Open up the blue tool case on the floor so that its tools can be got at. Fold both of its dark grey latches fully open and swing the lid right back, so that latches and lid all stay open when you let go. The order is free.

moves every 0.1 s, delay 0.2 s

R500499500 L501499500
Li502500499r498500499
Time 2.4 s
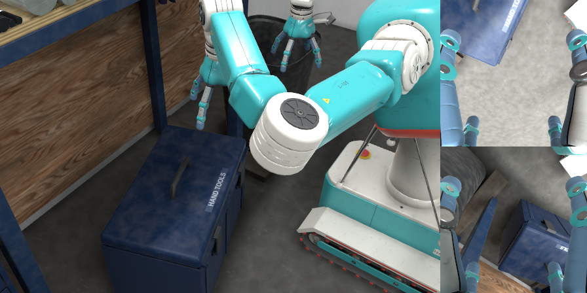C541 R552662531501600500443500418126t500427623i572500623m500572623r428500623e587617594 L499639441501600500557500582126t500573623i573500623m500427623r427500623e523602375

Li508500496r492500496
R501498499 L500498499i514500492r486500492
Li519500488r481500488
Li516500489r484500489
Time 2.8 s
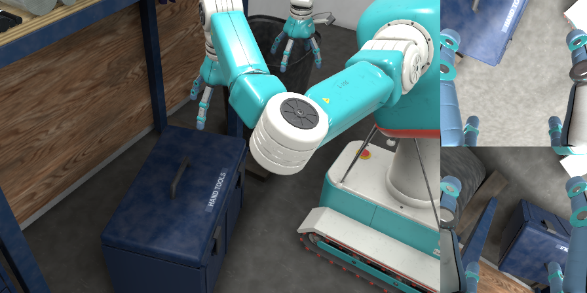C541 R552662531501600500443500418126t500427623i572500623m500572623r428500623e587617594 L499639442501600500557500582126t500573623i575500622m500427623r425500622e523602375

Li511500492r489500492
Li506500495r494500495
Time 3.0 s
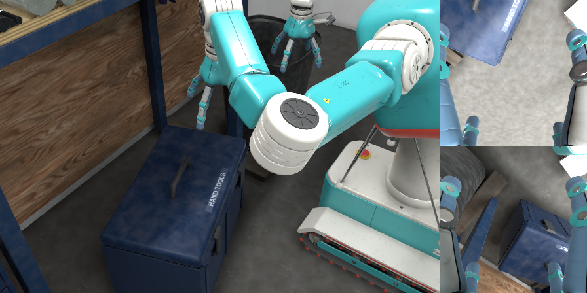C541 R552662531501600500443500418126t500427623i572500623m500572623r428500623e587617594 L499639441501600500557500582126t500573623i588500615m500427623r412500615e523602375

Li502500498r498500498
Li502500499r498500499
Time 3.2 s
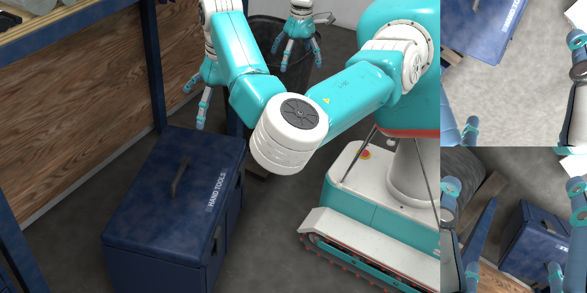C541 R552662531501600500443500418126t500427623i572500623m500572623r428500623e587617594 L499639441501600500557500582126t500573623i594500610m500427623r406500610e523602375

Li501500500r499500500
Le497508502
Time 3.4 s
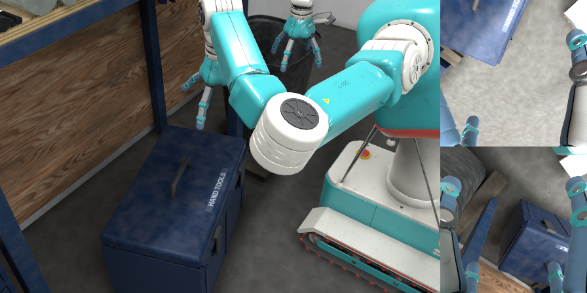C541 R552662531501600500443500418126t500427623i572500623m500572623r428500623e587617594 L499639441501600500557500582126t500573623i596500609m500427623r404500609e523602375

Le496513501
L500500500500501500500t500497500m500504500e496515503
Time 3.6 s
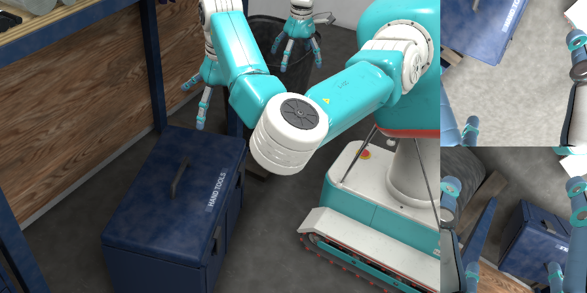C541 R552662531501600500443500418126t500427623i572500623m500572623r428500623e587617594 L499639441501600500557500582126t500573623i597500608m500427623r403500608e523603375

Re500501500 L499507498497507502500t500488500m500512500e497507502
Re501501500 L498517496493515504500t500488500m500512500e498500502
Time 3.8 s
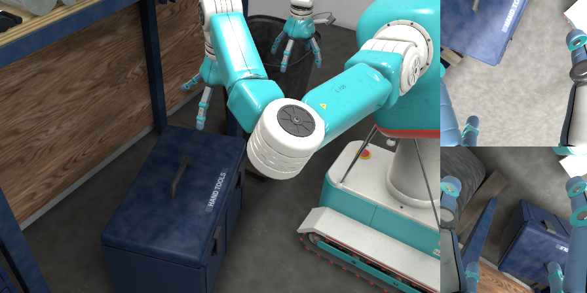C541 R552662531501600500443500418126t500427623i572500623m500572623r428500623e587617594 L499639441501600500558500582126t500572623i596500609m500428623r404500609e522606376

L497525495489522505500t500489500m500511500e498493501
L497531494487526506500t500493500m500511500
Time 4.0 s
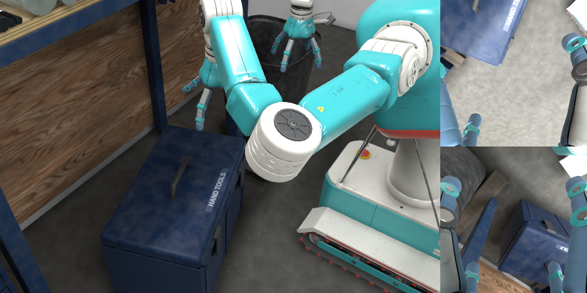C541 R552662531501600500443500418126t500427623i572500623m500572623r428500623e587617594 L498643441498600495566505575112t500563624i596500609m500437624r404500609e522607376

L497533493487527506500t500495500m500511500
L498531493487528507500t500495500m500511500
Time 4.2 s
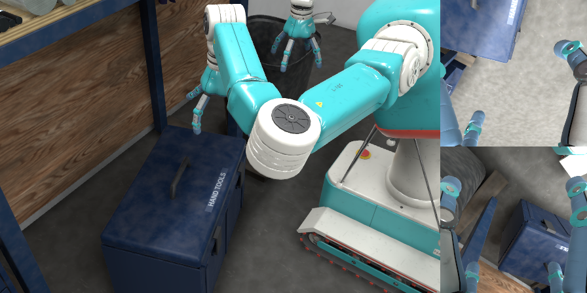C541 R552663531501600500443500418126t500427623i572500623m500572623r428500623e586618594 L497650439492599486578515560102t500558624i596500609m500442624r404500609e521605377

L499532493487528507500t500494500m500511500
L501533493487527506500t500493500m500511500
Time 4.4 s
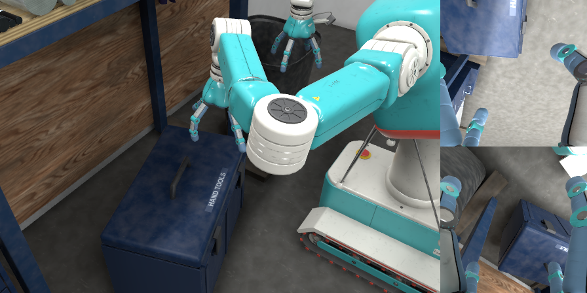C541 R552662531501600500443500418126t500427623i572500623m500572623r428500623e586617594 L497657437484597480588523541092t500555624i596500609m500449623r404500609e521602378

L502533492487527506500t500492500m500505500
L502533492487528506500t500492500m500505500
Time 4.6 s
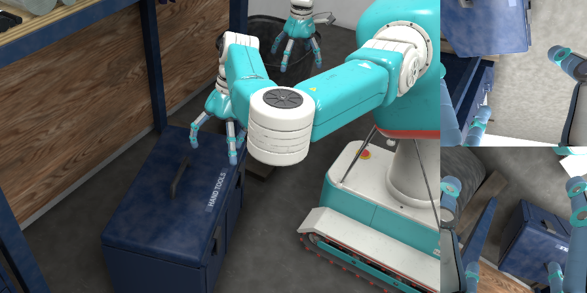C541 R552662531501600500443500418126t500427623i572500623m500572623r428500623e586617594 L496664436475593474593531520082t500551624i596500609m500455624r404500609e520600379

L504534492487528506500t500492500m500504500
L505533492487527507500t500493500
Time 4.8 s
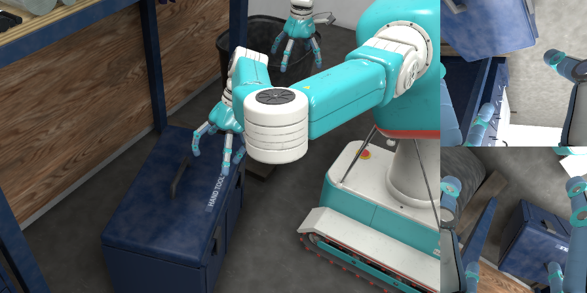C541 R552662531501600500443500418126t500427623i572500623m500572623r428500623e586617594 L497672434465589472593536497075t500546624i596500609m500458624r404500609e519604379

L505533491487527507500t500496499m500511498
L506533491487527507500m500501500
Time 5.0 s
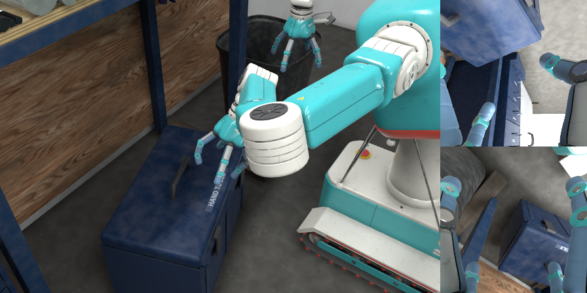C541 R552662531501600500443500418126t500427623i572500623m500572623r428500623e586617594 L497677433458586472590538480069t500543624i596500609m500460624r404500609e519607379

L507532491487528507500t500499500m500499500
L508532491487528506500t500499500
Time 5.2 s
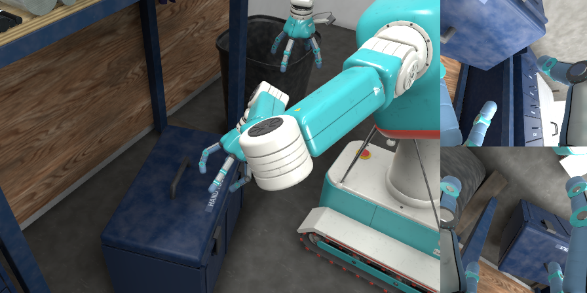C541 R552662531501600500443500418126t500427623i572500623m500572623r428500623e587617594 L498686430446580474580539454061t500540623i596500609m500465623r404500609e521616377

L508532491487528506500e517521491
L509532491487527507500
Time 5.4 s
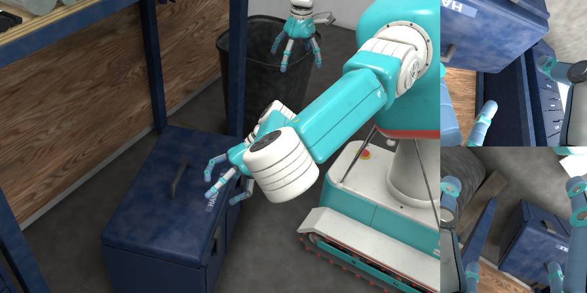C541 R552662531501600500443500418126t500427623i572500623m500572623r428500623e587617594 L500694428437575479566537435063t500539623i596500609m500462623r404500609e524621376

L510531491487528507500
L510531491487528507500
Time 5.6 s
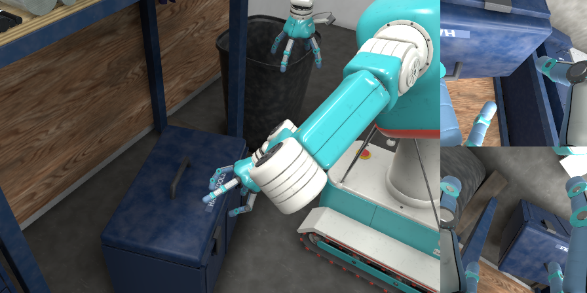C541 R552662531501600500443500418126t500427623i572500623m500572623r428500623e587617594 L501701427430570485550533420064t500539623i596500609m500462623r404500609e528625374

L511530491487528507500
L513531491487528506500
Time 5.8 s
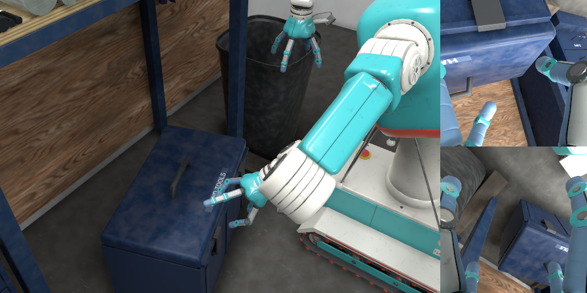C541 R552662531501600500443500418126t500427623i572500623m500572623r428500623e587617594 L503706425426567492535528411064t500539623i596500609m500462623r404500609e529627373

L513530491488528506500
L513529491488527506500
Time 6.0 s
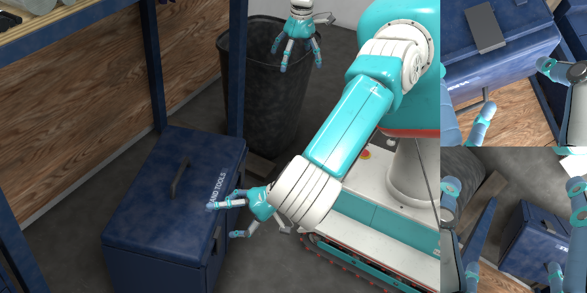C541 R552662531501600500443500418126t500427623i572500623m500572623r428500623e587617594 L506714423422562504509518402064t500539623i596500609m500462623r404500609e533631371

L511525493489523506500
L509519494491518504500
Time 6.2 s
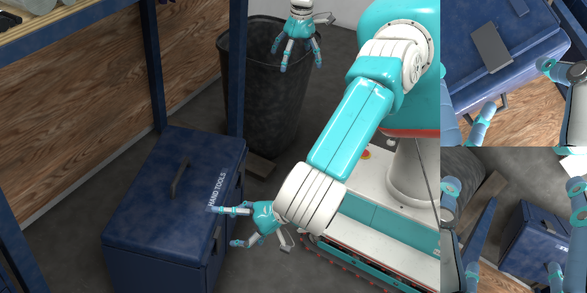C541 R552662531501600500443500418126t500427623i572500623m500572623r428500623e587617594 L509721421421559514489509401064t500539623i596500609m500462623r404500609e536633371

L506510496495511502500
hold
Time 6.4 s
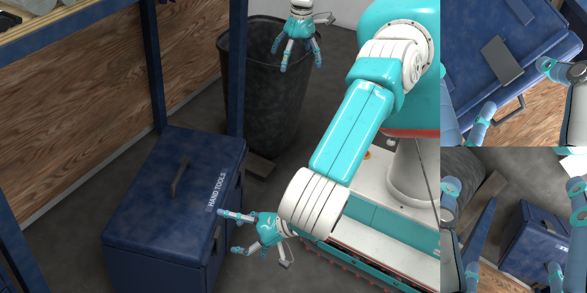C541 R552662531501600500443500418126t500427623i572500623m500572623r428500623e587617594 L511726420421558522475501403064t500539623i596500609m500462623r404500609e537635370

L500499500
hold
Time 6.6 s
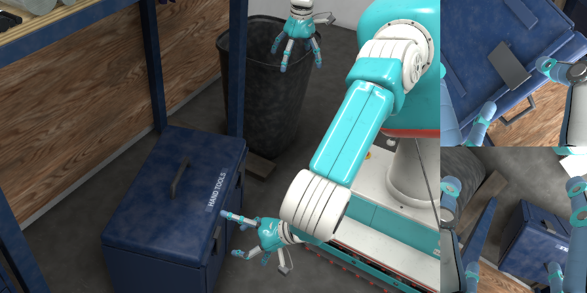C541 R552662531501600500443500418126t500427623i572500623m500572623r428500623e587617594 L511727420422557524471500404064t500539623i596500609m500462623r404500609e537636370

hold
hold
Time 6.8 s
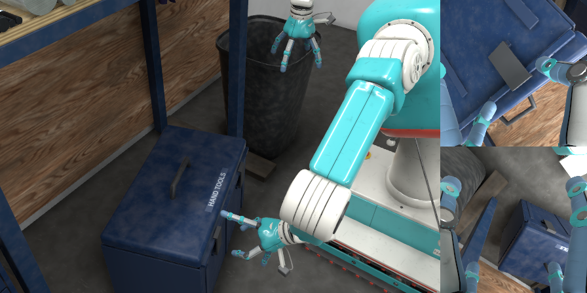C541 R552662531501600500443500418126t500427623i572500623m500572623r428500623e587617594 L511727420422558524471500404064t500539623i596500609m500462623r404500609e537636370

L500498500
L500497500
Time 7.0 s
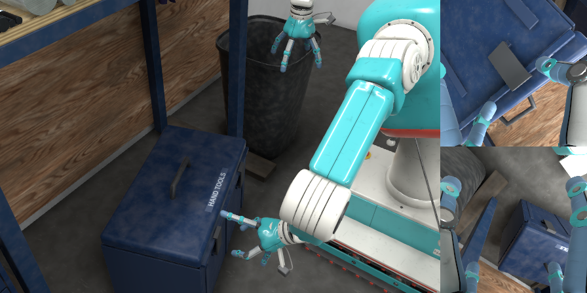C541 R552662531501600500443500418126t500427623i572500623m500572623r428500623e587617594 L511727420422558524471500404064t500539623i596500609m500462623r404500609e537636370

hold
hold
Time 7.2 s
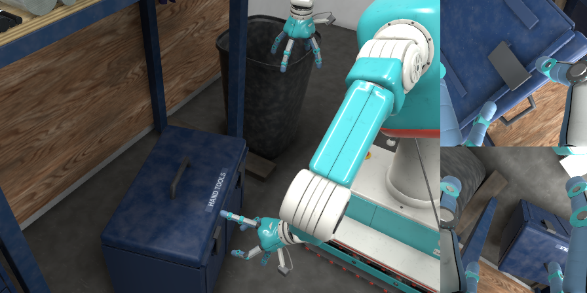C541 R552662531501600500443500418126t500427623i572500623m500572623r428500623e587617594 L511726420422558524471500404064t500539623i596500609m500462623r404500609e537635370

hold
L493503505e495505505
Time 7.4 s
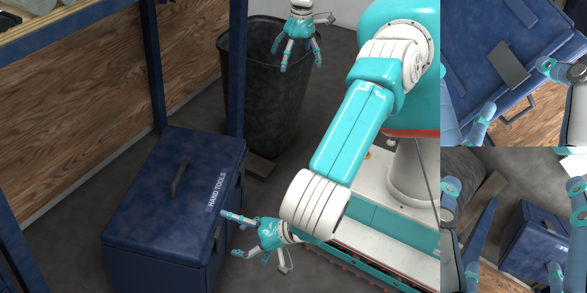C541 R552662531501600500443500418126t500427623i572500623m500572623r428500623e587617594 L511726420422558524471500404064t500539623i596500609m500462623r404500609e537635370

L485508511
L481511513
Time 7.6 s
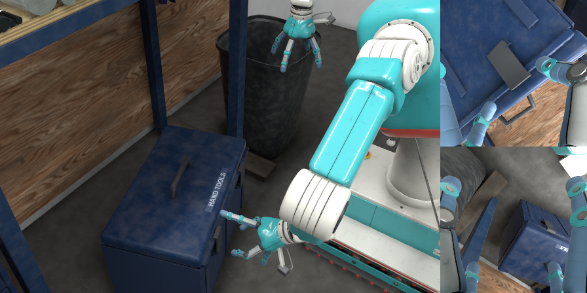C541 R552662531501600500443500418126t500427623i572500623m500572623r428500623e587617594 L510727420422558523471500404064t500539623i596500609m500462623r404500609e536636371

L481512511
L482513510
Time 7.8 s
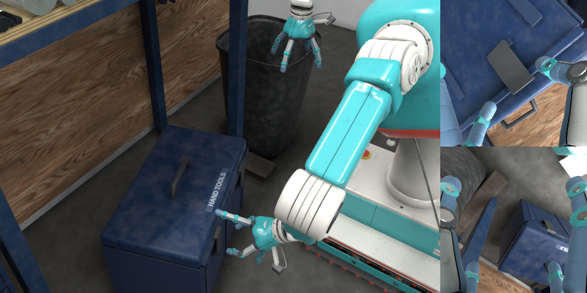C541 R552662531501600500443500418126t500427623i572500623m500572623r428500623e587617594 L507729423422558524471500404064t500539623i596500609m500462623r404500609e536637372

L483513509
L487509506500500501500
